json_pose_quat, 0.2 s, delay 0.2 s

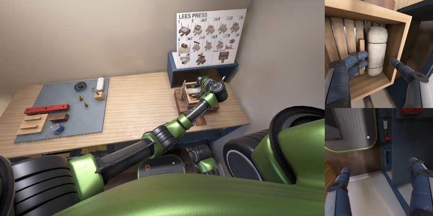R 129 -214 703, 25 0 -97, 97 0 25, 126, tips 0 -75 146, 12 74 147, -12 74 147. L 542 -323 942, 45 -1 -89, 89 -1 45, 50, tips 0 34 145, 12 -34 147, -12 -34 147. Base. Head -9 60. Camera 97 -12 1526, 49 -7 -87, -15 -99 0
{"right": {"position": [0.129, -0.214, 0.703], "rotation": [0.087, 0.701, 0.703, 0.090], "gripper": 0.126, "thumb": [0.000, -0.075, 0.146], "index": [0.012, 0.074, 0.147], "middle": [-0.012, 0.074, 0.147]}, "left": {"position": [0.542, -0.323, 0.942], "rotation": [0.166, 0.691, 0.684, 0.163], "gripper": 0.050, "thumb": [0.000, 0.034, 0.145], "index": [0.012, -0.034, 0.147], "middle": [-0.012, -0.034, 0.147]}, "base": [0.000, 0.000, 0.000], "head": [-0.149, 1.049]}

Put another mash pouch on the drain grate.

{"right": {"rotation": [0.087, 0.701, 0.703, 0.089]}, "left": {"position": [0.539, -0.322, 0.989], "rotation": [0.123, 0.700, 0.693, 0.119], "gripper": 0.051, "thumb": [0.000, 0.035, 0.145], "index": [0.012, -0.033, 0.146], "middle": [-0.012, -0.033, 0.147]}}
